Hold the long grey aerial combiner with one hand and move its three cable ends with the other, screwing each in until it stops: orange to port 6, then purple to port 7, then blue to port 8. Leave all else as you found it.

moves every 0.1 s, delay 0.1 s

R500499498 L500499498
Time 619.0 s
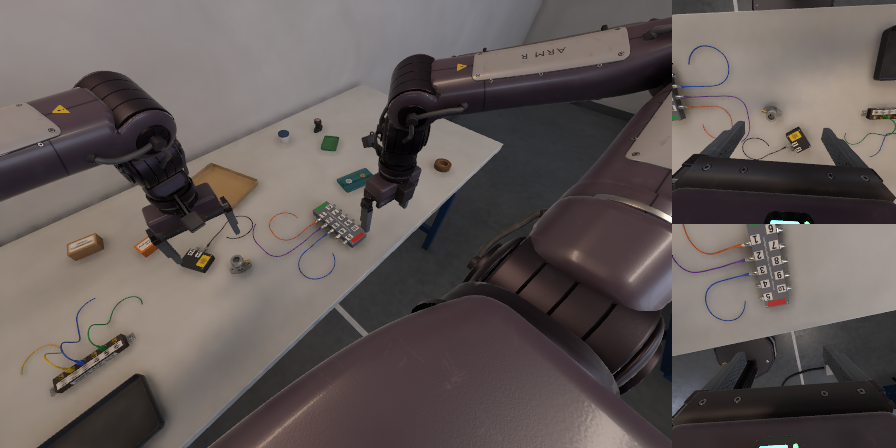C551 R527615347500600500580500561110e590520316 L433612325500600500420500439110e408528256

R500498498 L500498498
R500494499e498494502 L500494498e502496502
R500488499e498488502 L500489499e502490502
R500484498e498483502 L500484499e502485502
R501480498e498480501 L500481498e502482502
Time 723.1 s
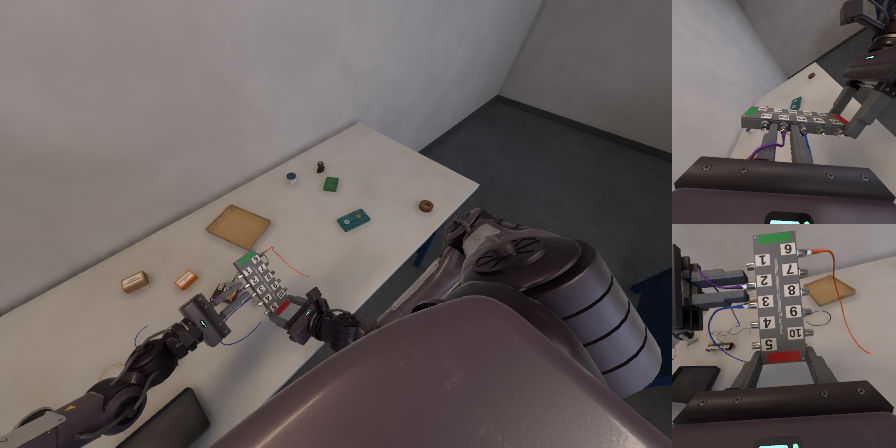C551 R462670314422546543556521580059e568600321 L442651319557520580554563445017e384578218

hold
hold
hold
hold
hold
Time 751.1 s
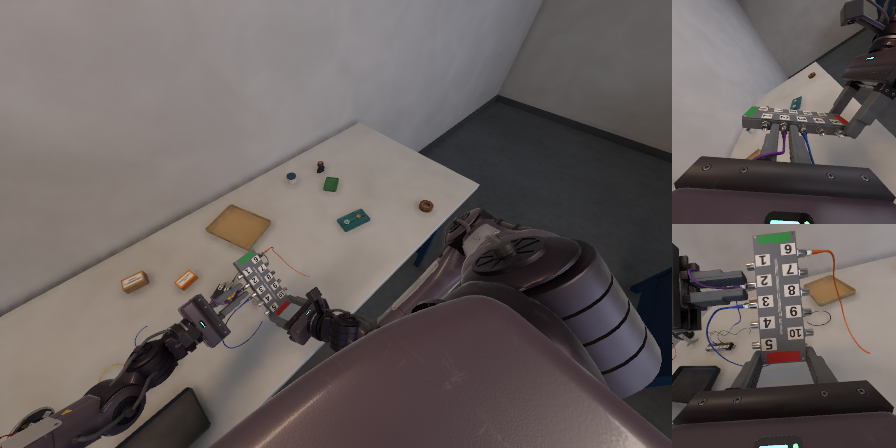C551 R462671314422546543556521580059e568600321 L441650319556520580555563445014e383579215

hold
hold
L500499499501500500486
hold
hold
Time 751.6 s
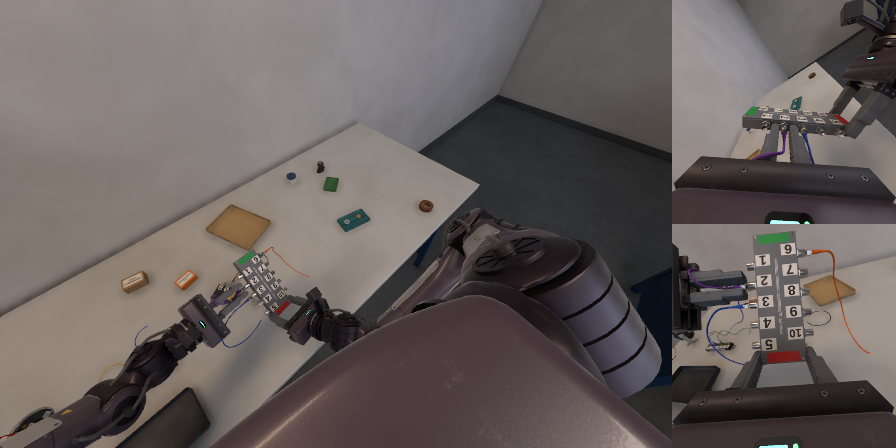C551 R462671314422546543556521580059e568600321 L441650319556520580555563445014e384580215

hold
hold
hold
hold
L501499499491497488500
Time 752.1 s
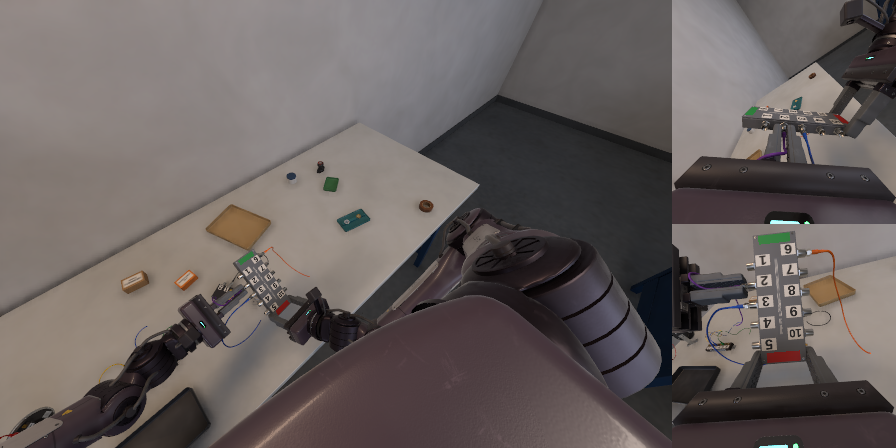C551 R462671314422545543556521580059e568600321 L441650319557520580555563446007e384580215

L501499499478493470500
L500499498470490459500
L500499498468489456500
L500499498468489456500
L501499499468488455500
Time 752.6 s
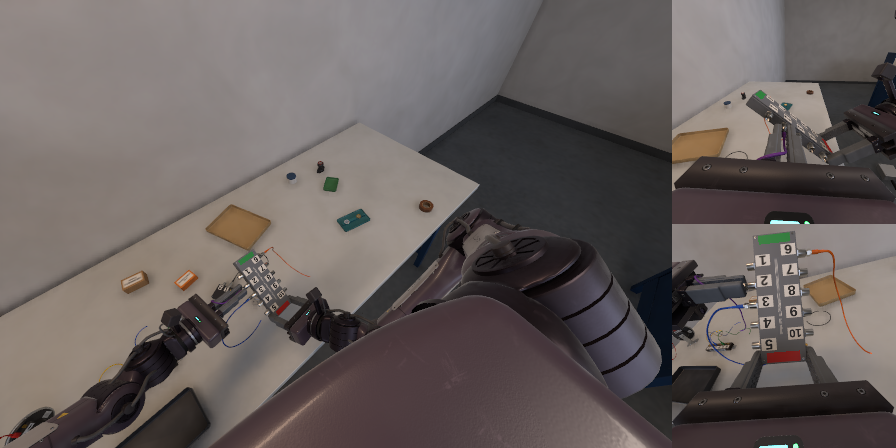C551 R462671314422545543556521580059e568600321 L441650318557520580581501442007e384583210

L501499499468488455500e503509492
L501499499468489455500
L501499499468489455500
L501499498468489455500
L501499498468489456500
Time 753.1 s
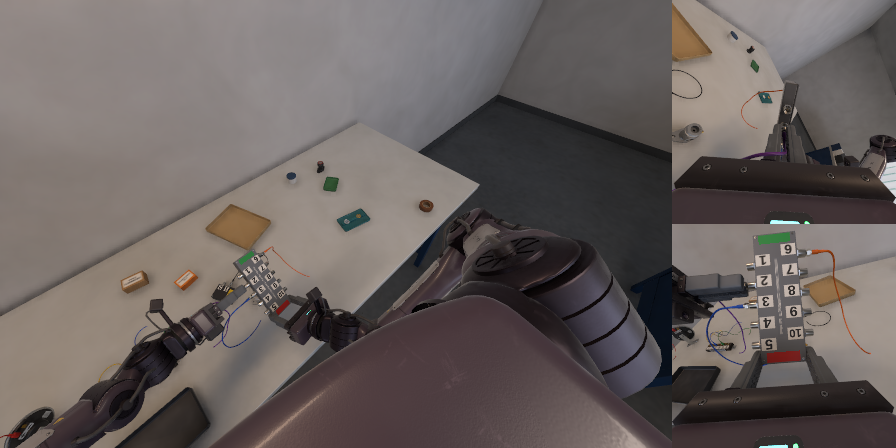C551 R462670314422545543556521580059e568600321 L441650319557520580549414486007e386588204

L501499498468489455500e505507494
L501499498468489455500
L501499499468489455500
L501499499467489455500
L501498499468489455500
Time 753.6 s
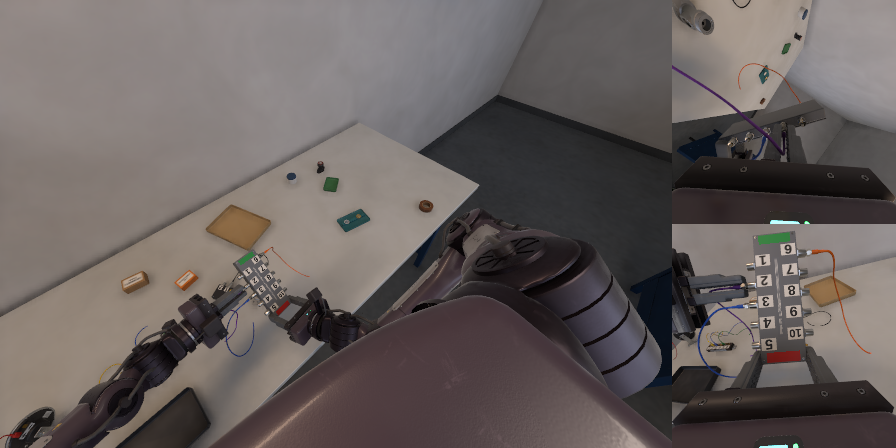C551 R462671314422545543556521580059e568600321 L441651318556520580466417545007e389593199

L501498498468489455500
L501499498468489456500e505508496
L500499499468489455500
L500499499468489455500
L500498499468489455500
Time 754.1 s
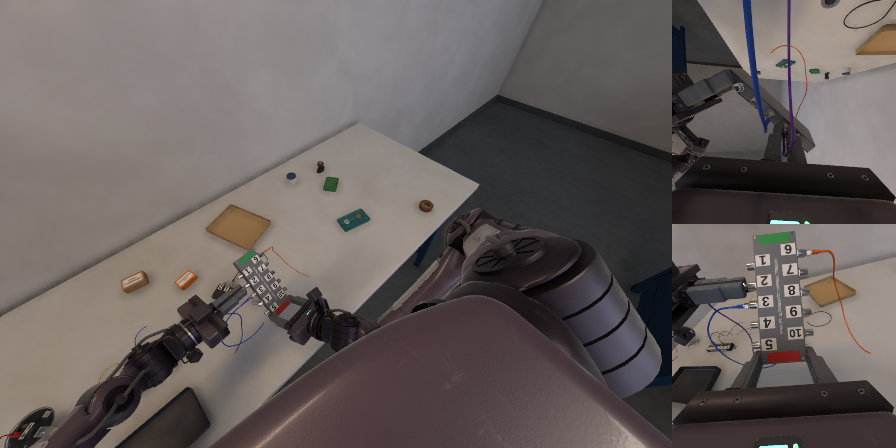C551 R461670314421545543556521580059e568600321 L441650318557520580418507556007e393598195

L500498499468489455500
L500498499468489455500e508508497
L500499499468489456500
L500499499468488456500
L500499499468488455500
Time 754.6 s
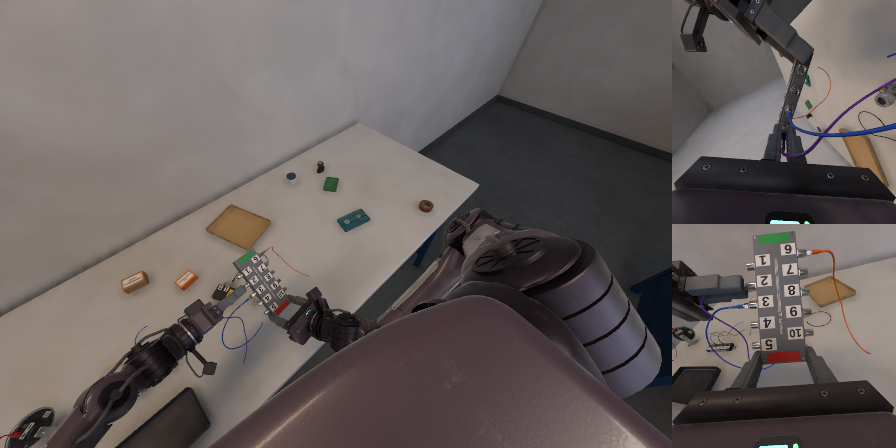C551 R461670314422545543556521580059e568600321 L441650318557521579455589509007e398604192

L500498498469488455500
L500499498468488455500e511509498
L500499499468489455500
L499499500468489456500e519516500
L499499499477491467500e522517499
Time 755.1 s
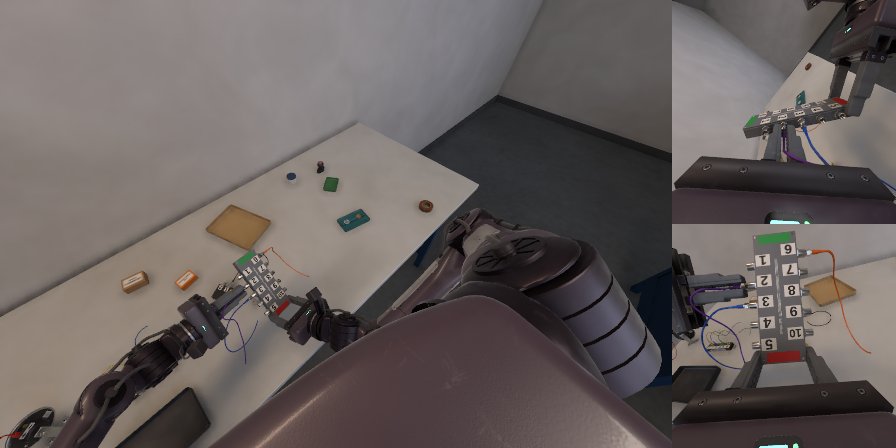C551 R461671314422545543556521580059e568600321 L441651318557520580540578452007e405610190

L500499498490496485500
hold
L501499499
hold
hold
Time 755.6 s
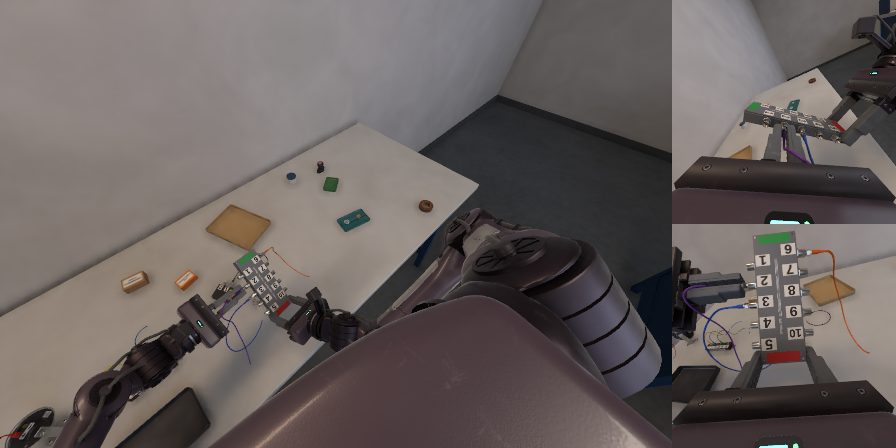C551 R462671314422546543556521580059e568600321 L441650318557520580564551442007e410614190

hold
hold
hold
hold
hold
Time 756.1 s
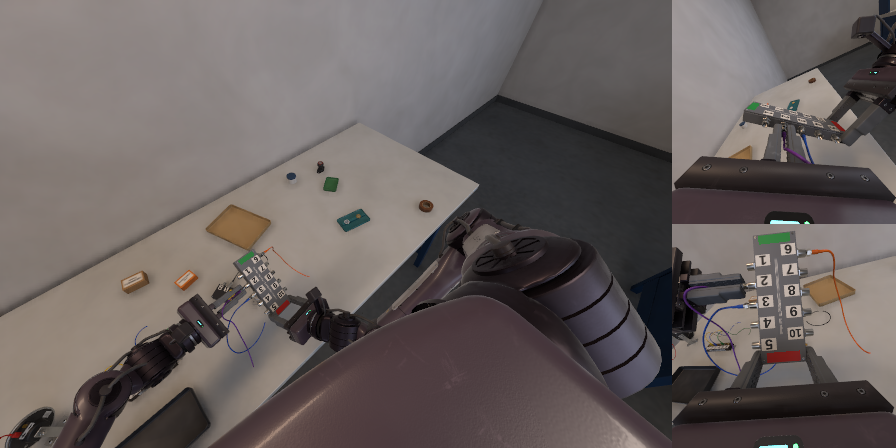C551 R461671314422546543556521580059e568600321 L441650318557520580563551442007e410614190

hold
hold
hold
hold
hold
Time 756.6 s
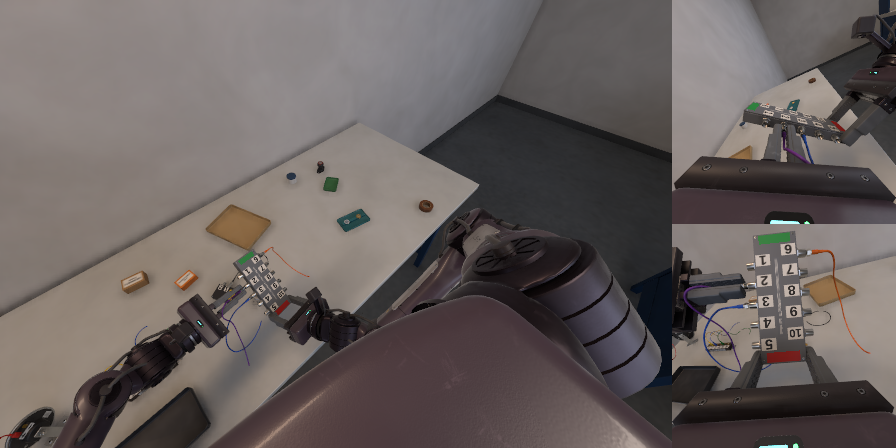C551 R461671314422546543556521580059e568600321 L441650318557520580563551442007e410614190

hold
hold
hold
hold
hold
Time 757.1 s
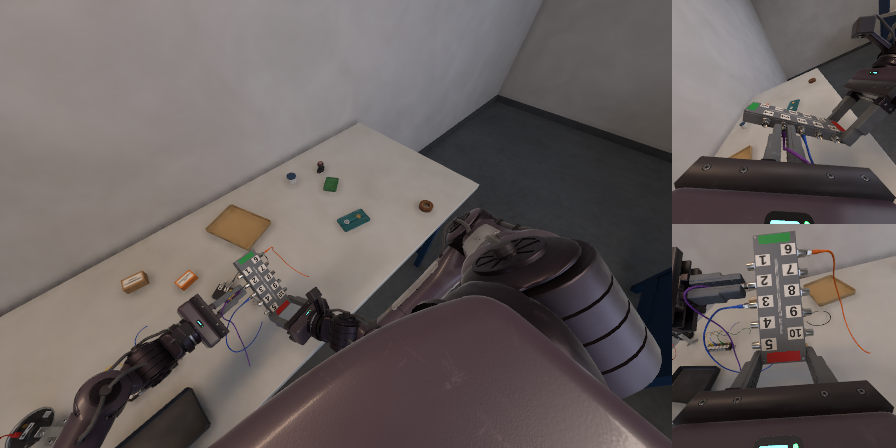C551 R461671314422546543556521580059e568600321 L441650318557520580563551442007e410614190

L500499498502500503500e503502500
L499498496504501506500e504503498
L498497493507502510500e503501496
L497495490510503514500
R501498500502499500500 L495490484513504518500
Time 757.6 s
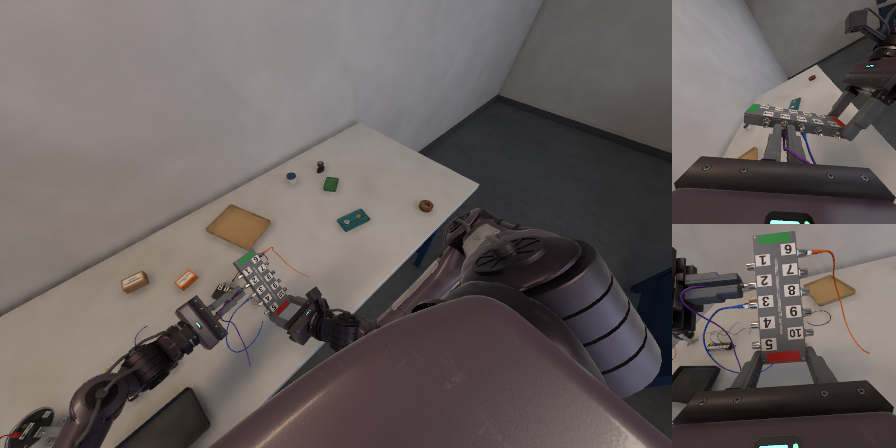C551 R461671314422546543556521580059e568600321 L440650317556520580557560444007e411614188

R501498502504497500500 L495486477514505521500
R503498506506493499500 L496481472515505521500
R505498509509489497500 L498480471514506519500
R506496514514484495500 L499484477511504514500
R506496517517481494500 L501490486507502509500
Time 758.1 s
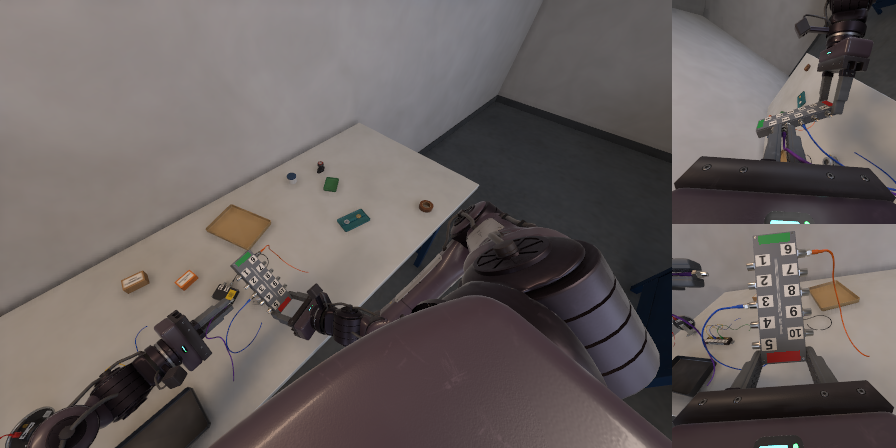C551 R463670317419545538548512587059e570596324 L438642305556521580525588460007e406606176

R506495521519478493500 L503495493
R505493522520476493500 L503498497
R503491523521476493500e505471513 L503500498499500499500
R501489523521476492500 L503500497
R498487522521476492500 L503500497500500499500
